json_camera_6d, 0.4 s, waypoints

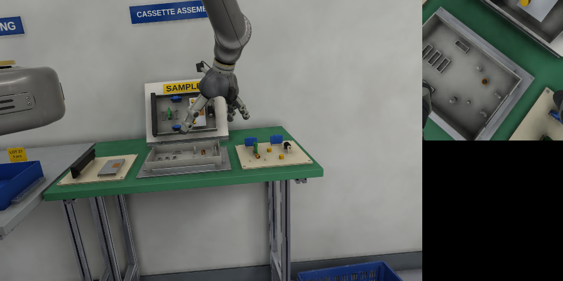R -6 -58 916, -21 75 62, 80 -24 56, 152, tips 0 -89 177, 30 124 158, 0 88 179, -30 124 157. Base. Camera 338, -8 -95 -31
{"arm": {"position": [-0.006, -0.058, 0.916], "rotation": [-0.568, -0.612, 0.549, 0.795, -0.238, 0.557], "gripper": 0.152, "thumb": [0.000, -0.089, 0.177], "index": [0.030, 0.124, 0.158], "middle": [0.000, 0.088, 0.179], "ring": [-0.030, 0.124, 0.157]}, "base": [0.000, 0.000, 0.000]}

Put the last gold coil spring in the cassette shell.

{"arm": {"position": [-0.001, -0.056, 0.915], "rotation": [-0.551, -0.605, 0.575, 0.813, -0.232, 0.535], "gripper": 0.136, "thumb": [0.000, -0.081, 0.176], "index": [0.030, 0.126, 0.156], "middle": [0.000, 0.077, 0.178], "ring": [-0.030, 0.125, 0.157]}, "base": [0.000, 0.000, 0.000]}
